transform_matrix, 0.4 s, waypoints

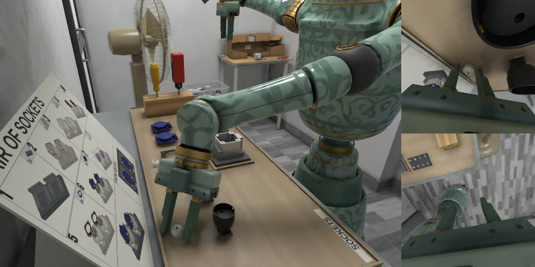R 346 -309 1121, 0 0 -100, 0 -100 0, 54. L 718 346 865, 36 34 -87, -71 71 -1, 36. Base. Camera 779 697 1236, -27 -85 -44, -95 31 -2
right matrix: 1.000 0.001 0.000 0.346 0.001 -1.000 0.000 -0.309 0.000 0.000 -1.000 1.121; gripper: 0.054
left matrix: -0.610 -0.706 0.360 0.718 -0.616 0.708 0.345 0.346 -0.498 -0.012 -0.867 0.865; gripper: 0.036
base: 0.000 0.000 0.000

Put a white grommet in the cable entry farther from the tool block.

right matrix: 1.000 0.000 -0.001 0.347 0.000 -1.000 0.000 -0.309 -0.001 0.000 -1.000 1.121
left matrix: -0.610 -0.705 0.360 0.718 -0.619 0.709 0.340 0.346 -0.495 -0.015 -0.869 0.872
